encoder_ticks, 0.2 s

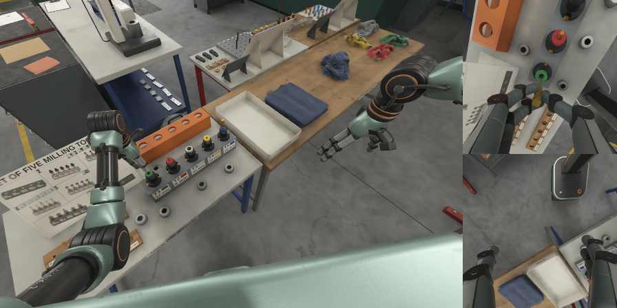R joints -17 116 123 -77 61 123, 395 -397 420, 0 0 -100, 0 100 0, 126, tips 0 -75 146, 12 74 147, -12 74 147. L joints 26 4 85 3 -108 51, 560 272 254, 6 3 -100, -62 -78 -6, 0, tips 0 9 144, 12 -11 147, -12 0 143. Torso joints 924. Base. Camera 126 -13 875, 56 -9 -82, -16 -99 0
1851,3373,3442,1173,2745,3451,126,0,-75,146,12,74,147,-12,74,147,2346,2099,3021,2077,821,2623,0,0,9,144,12,-11,147,-12,0,143,924,0,0,2048

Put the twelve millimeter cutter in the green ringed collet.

1851,3373,3443,1173,2745,3451,126,0,-75,146,12,74,147,-12,74,147,2343,2089,2995,2068,854,2623,0,0,0,140,12,3,141,-12,2,142,924,0,0,2048
